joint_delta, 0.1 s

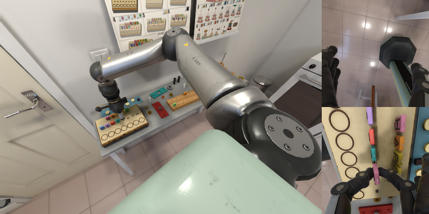R joints 98 21 -111 90 -71 4 166, 567 -102 98, 6 -1 -100, 99 -12 6, 1, tips 0 -9 144, 23 86 142, 0 9 146, -23 81 144. L joints -9 123 16 134 -69 25 -124, 368 366 260, 0 0 -100, 0 -100 0, 126, tips 0 76 145, 23 -74 147, 0 -74 147, -23 -74 147. Torso joints 740. Base. Head -37 51. Camera 116 -45 661, 50 -39 -77, -61 -80 0

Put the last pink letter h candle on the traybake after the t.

R497500499501502497501499t500524485i500500500m500463474r500500500 B500500500
